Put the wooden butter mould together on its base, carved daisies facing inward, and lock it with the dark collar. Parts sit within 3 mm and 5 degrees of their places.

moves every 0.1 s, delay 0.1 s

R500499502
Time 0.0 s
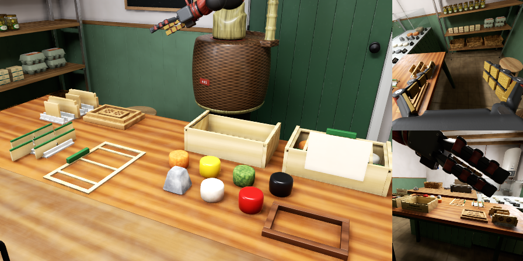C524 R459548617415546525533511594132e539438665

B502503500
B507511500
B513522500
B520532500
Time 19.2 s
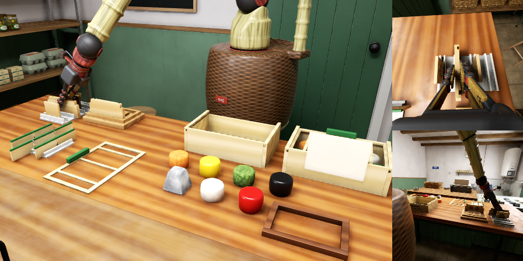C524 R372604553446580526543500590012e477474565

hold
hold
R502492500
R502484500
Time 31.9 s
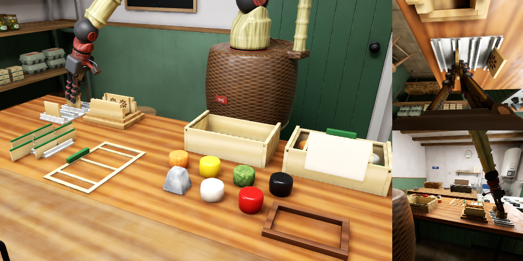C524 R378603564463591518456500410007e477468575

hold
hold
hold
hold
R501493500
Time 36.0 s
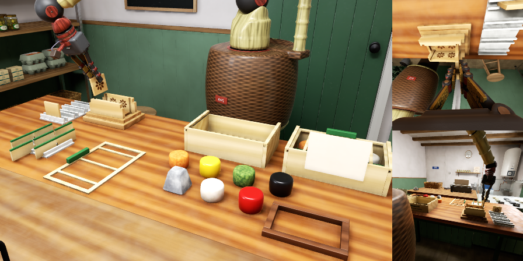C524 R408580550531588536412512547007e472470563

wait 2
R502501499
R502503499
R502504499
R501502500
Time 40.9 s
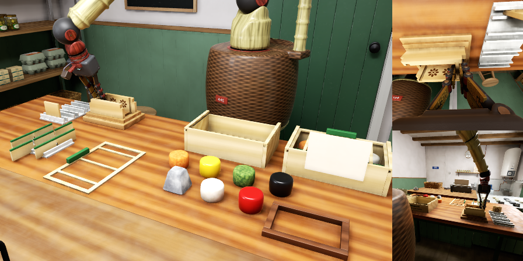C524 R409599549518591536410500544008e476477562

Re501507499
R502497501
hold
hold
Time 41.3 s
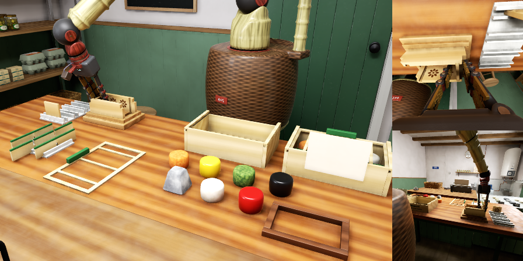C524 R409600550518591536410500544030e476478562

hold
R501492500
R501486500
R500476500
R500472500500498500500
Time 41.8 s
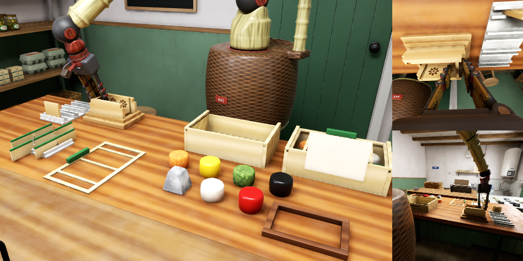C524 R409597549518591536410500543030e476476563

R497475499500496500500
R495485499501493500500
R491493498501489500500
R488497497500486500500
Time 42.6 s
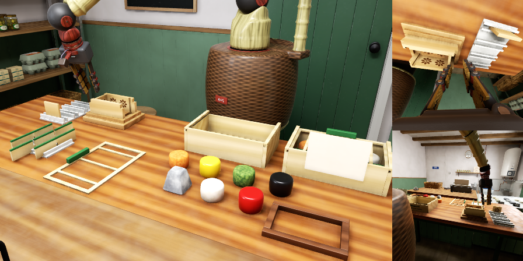C524 R401588548507591540401500516030e478472561

R483498497500480501500
R483498497500481501500
R484498497500481501500
R483498497500481501500
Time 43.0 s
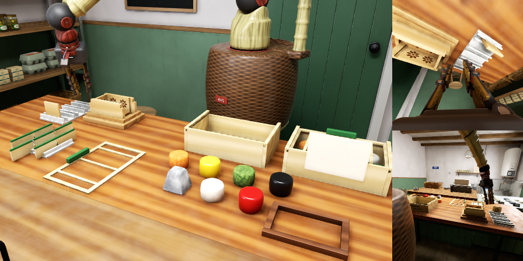C524 R393588547495591541401500487030e478472560

R483498496500480500500
R483498496500480500500
R483498497500481501500
R484498497500481501500
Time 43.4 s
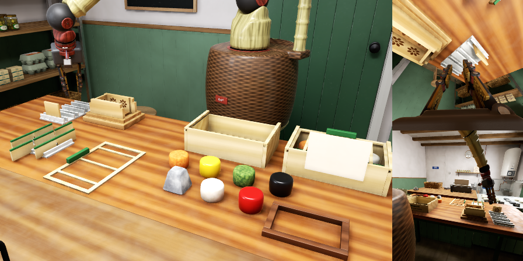C524 R385588545484591538408501460030e478472561

R484497497500481501500
R483497496500481501500
R483498496500481501500
R484499497500480500500
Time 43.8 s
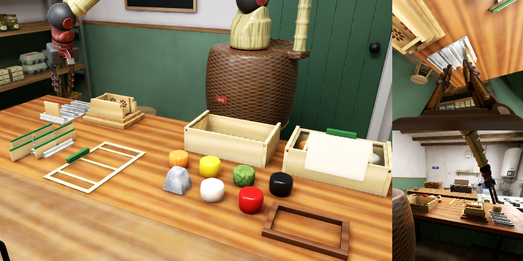C524 R378588544473591532423500436030e477471562

R484498497500481500500
R485497497500482501500
R488498497500485501500
R491498498500487501500
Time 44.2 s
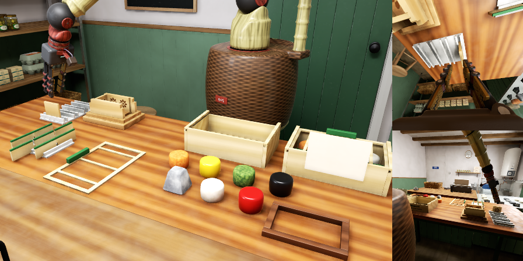C524 R370588542465591524443500418030e476471564

R493500498500491500500
R496502499500494500500
R499504499
R501504499
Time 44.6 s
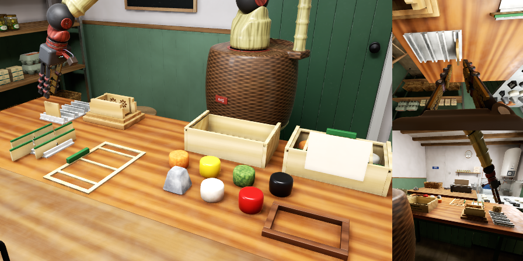C524 R366589541462591519456501410030e475471565

hold
R502499500
Re501509500
hold
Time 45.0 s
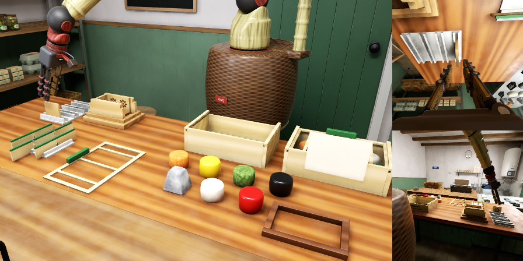C524 R366591541462591519456501410030e475472565

hold
R502501500
R502505500500500501500
R502511500
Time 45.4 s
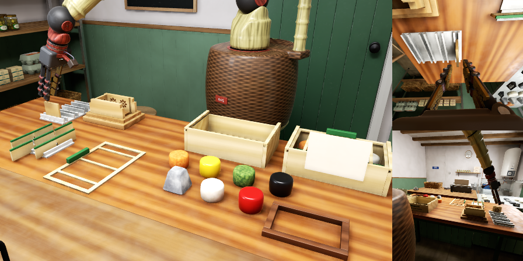C524 R366591541462591519456500410030e475473565

R502516501
R501518501
R501518500
R502513500
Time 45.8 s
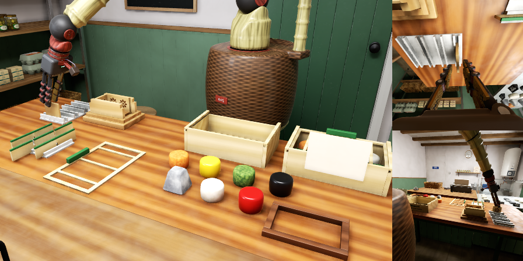C524 R366598541461590519456500410030e474477564

R502507500
hold
R502499500
hold
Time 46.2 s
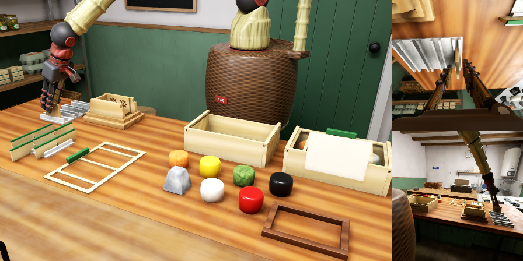C524 R366602541461590519456500410030e473480564

hold
R501498500500500500470
hold
hold
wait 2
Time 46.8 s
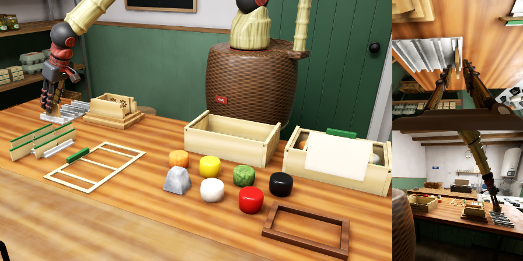C524 R366603541461590519456500410029e473480564

hold
hold
hold
hold
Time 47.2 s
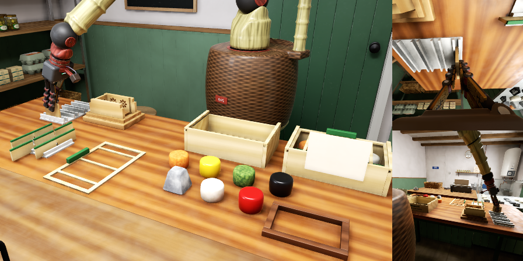C524 R366603541461590519456500410008e473480564

hold
hold
hold
R502492501
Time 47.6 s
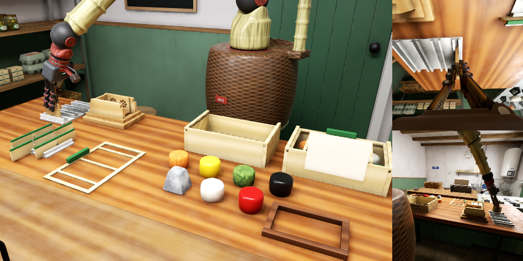C524 R366603541461590519456500410007e473480564

R502485501
R503472500
R505463500500498500500
R509455499500495500500e512475504
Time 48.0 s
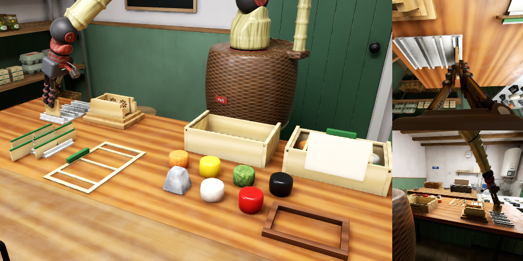C524 R367597541461590519456500410007e474476564

R514455500501492499500e516475506
R519462500502489500500
R524473499502486500500
R528485498502483500500
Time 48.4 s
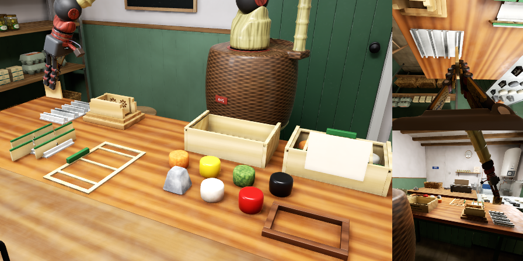C524 R371580541459590515467501406007e482463568

R530493498501481500500
R531498499501481500500
R531498500502481500500
R531498499502481500500
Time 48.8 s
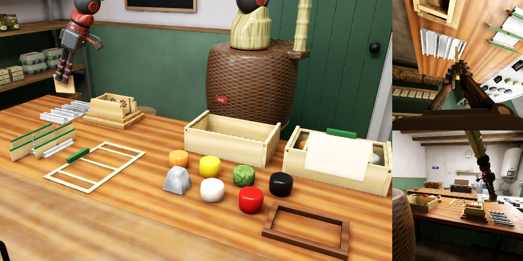C524 R383577540455589506493503400007e492454572

R531498499501481500500
R532499499501481500500
R531498499501481501500
R531498498501480501500
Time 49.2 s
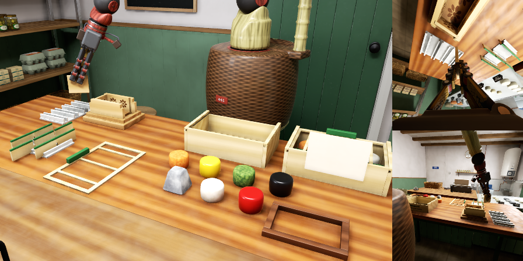C524 R396577540454589495520505402007e500446576

R530498498501481501500
R525498499501485500500
R519498499500489500500
R515499499500490500500
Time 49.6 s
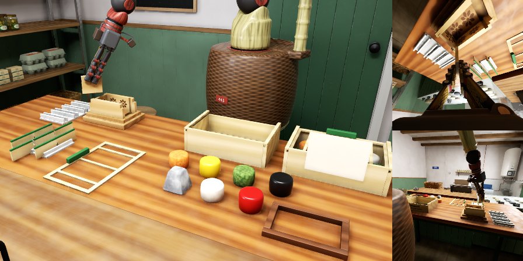C524 R408576539455588485545508411007e504439578

R515500500501490500500e498493500
R518498501501489501500
R522497500500487501500
R527497500500484501500
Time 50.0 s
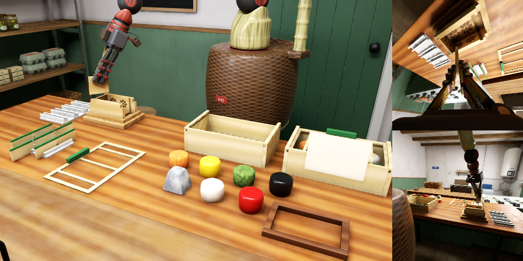C524 R414577539457588480557509419007e506435580

R530498499500482502500
R529499498500481502500e526511511
R528499498500482501500
R524499498500484501500
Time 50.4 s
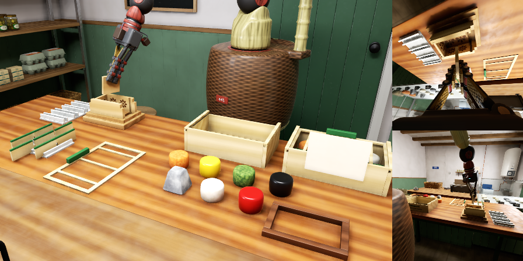C524 R426576539461587470575511435007e521443587

R520500500500486501500
R516500501500490501500
R511503501500494500500e502503501
R506506500500497500500e495501498
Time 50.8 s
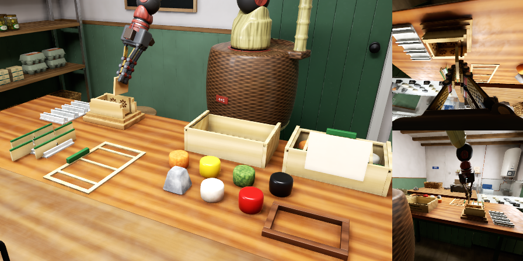C524 R434577538466586463586513451007e529446591

R503507500e493501497
R502505501
R501502501
hold
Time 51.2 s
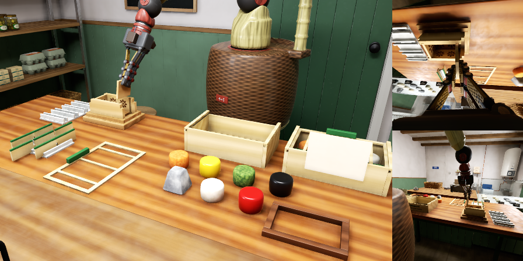C524 R436580538467586462588512453007e528446590

hold
hold
hold
hold
hold
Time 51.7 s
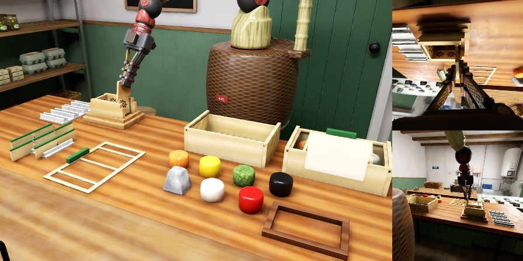C524 R436580538467586462587512453007e528447590

R500498502
hold
hold
hold
R501501501
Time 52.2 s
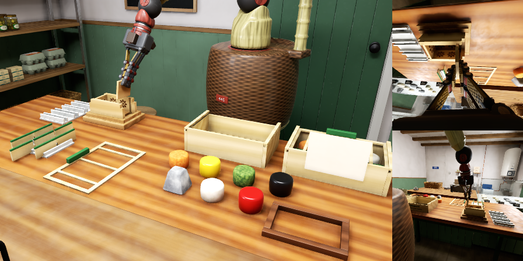C524 R435580538467586462587512453007e528447591

R501503501
R501503501
R501502501500500501500
R502503501
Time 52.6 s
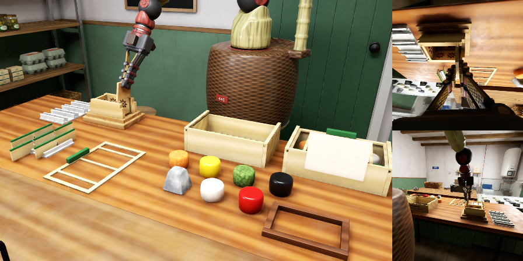C524 R435581538467586462588513453007e527448590

R502502501
R501500501
R501499500500501500500
R502499500
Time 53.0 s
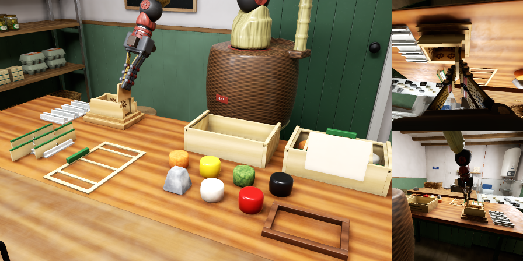C524 R436583538467586462587513453007e528449590

R503499500500501500500
R503500501
R502501502500499500500
R501501502501498499500
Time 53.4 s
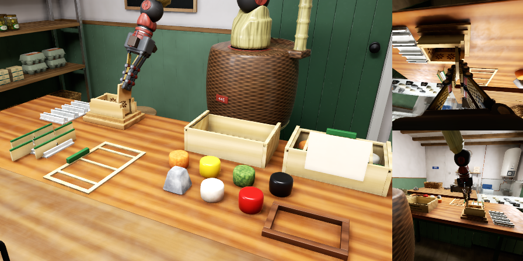C524 R436583538466586462587513452007e528449590

R500501501502498498500
R500500500502498499500
R501499500501498500500
R502499501500497500500
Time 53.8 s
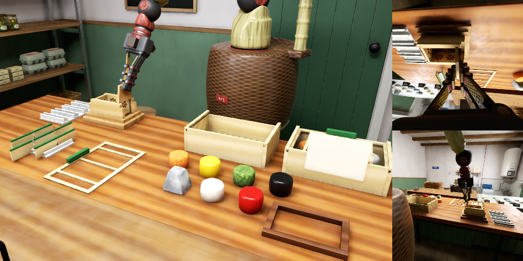C524 R436583538469587463589513455007e526448589

R502499500500497498500
R499500500499499495500
R496502501499501493500
R496505501499501492500
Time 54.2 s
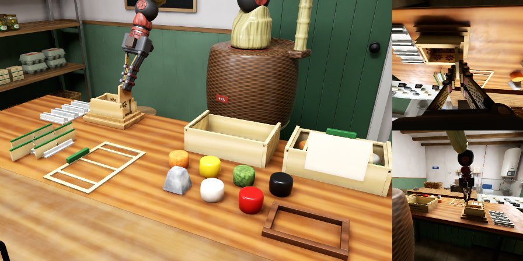C524 R436584538473589462590509457007e524448589

R496504501500501493500
R498501501500500496500
hold
hold
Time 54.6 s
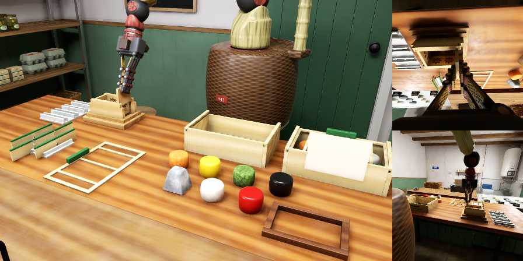C524 R434586538481590462590501457007e516448588

hold
R501503500499500500500
R500508500e492507498
R500513501499500501500e489507497
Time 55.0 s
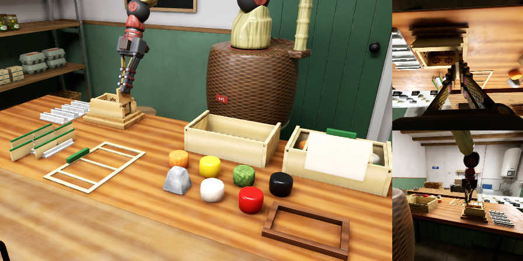C524 R434587538481590461590501457007e516449588

R500515501e489508496
R501516501e489510496
R501516501500500500500e488510496
R501513501e488508496
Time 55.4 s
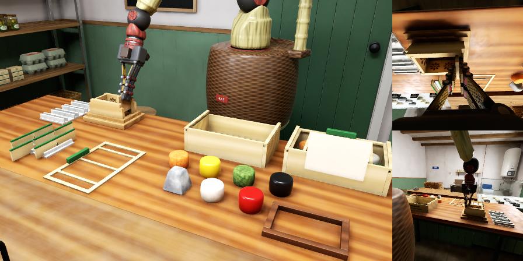C524 R434594538480590461590501457007e512452587

R501511501e490506496
R501507501
R501504501
R501501501
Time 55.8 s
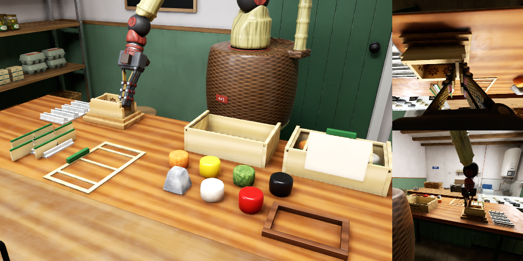C524 R434599538481590461590501457007e509454586

hold
hold
R501500500500500500523
hold
hold
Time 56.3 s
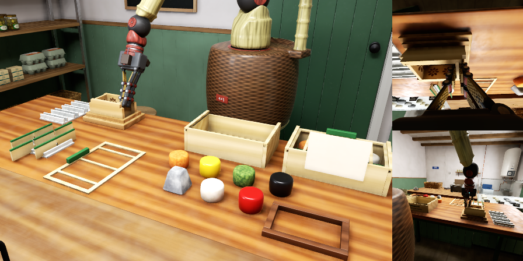C524 R434599538481590461590500457007e509455586

hold
hold
hold
hold
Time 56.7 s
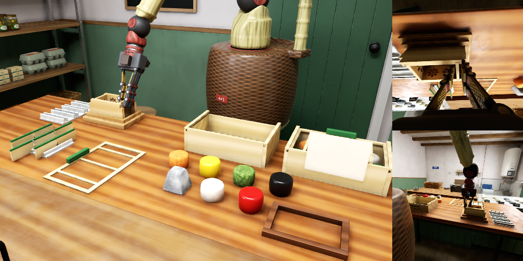C524 R434600538481590461590500457020e509455585

hold
hold
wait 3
R501492501500500500540
R501485501500500500540
